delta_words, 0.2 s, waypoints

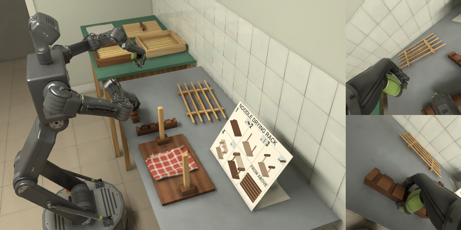R -288 1139 1656, 0 100 0, 94 0 35, 34, tips 15 21 124, 23 70 125, 6 70 125, -10 40 63, -21 39 57. L -214 879 1710, 3 100 1, -94 3 -34, 0, tips 12 -36 121, 23 -48 125, 5 -51 126, -10 -41 65, -21 -39 59. Base. Camera 1166, -2 59 81, 100 3 0

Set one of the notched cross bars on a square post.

R up 13 close 15t501511498i499494499m500493498r500500498l501501498 L right 0t500503501i501497501m501500500r500500501l500500501 B500500500
